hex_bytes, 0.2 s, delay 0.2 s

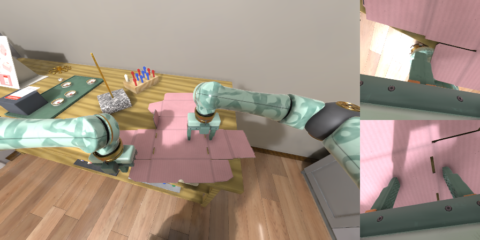R 84 414 301, 0 100 1, 100 0 1, 80. L -193 420 170, -4 100 1, 100 4 0, 0. Base. Head 0 46. Camera 428, 0 72 70, 100 0 0

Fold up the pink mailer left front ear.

80080080080080080045D8038577EF800800800FD4800800800800800
